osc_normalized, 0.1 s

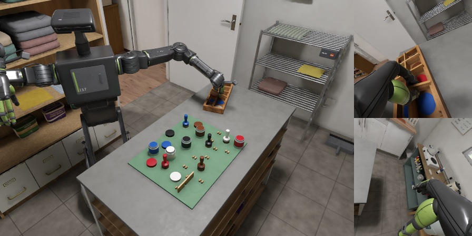R 410 -269 381, 0 0 -100, 100 0 0, 96, tips 15 -12 123, 21 106 124, 4 106 125, -13 107 122, -28 104 102. L 116 768 51, -7 12 -99, 82 -55 -12, 6, tips 15 -36 124, 24 -55 126, 9 -57 125, -10 -42 56, -22 -42 51. Base. Camera 1272 53 908, -74 26 -62, 34 94 0

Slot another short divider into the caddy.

[0.001, -0.004, -0.001, 0.000, 0.000, 0.000, -1.00, 0.000, 0.000, 0.000, 0.000, 0.000, 0.000, 0.000, 0.000, 0.000, 0.000, 0.000, 0.000, 0.000, 0.000, 0.000, -0.001, -0.003, 0.048, 0.000, 0.000, 0.000, 0.43, 0.000, 0.000, 0.000, 0.000, 0.000, 0.000, -0.009, -0.002, 0.002, 0.000, 0.004, 0.013, 0.000, 0.001, 0.007, 0.000, 0.000, 0.000]
